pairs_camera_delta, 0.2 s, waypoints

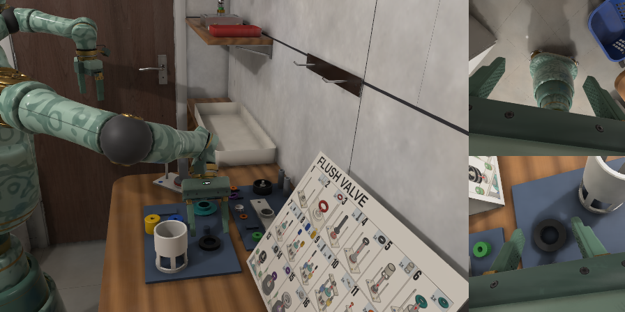R -58 173 952, 11 96 -24, -98 6 -21, 66. L -501 -220 1431, -3 91 40, 73 30 -61, 110. Base. Camera 594, 3 -91 -40

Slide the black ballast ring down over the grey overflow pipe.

R: position x=-1 y=+18 z=+8 rotation rx=-0.3 ry=+0.3 rz=+0.1 | L: position x=+0 y=+0 z=+0 | base forward=+0 left=+0 turn_left=+0.0
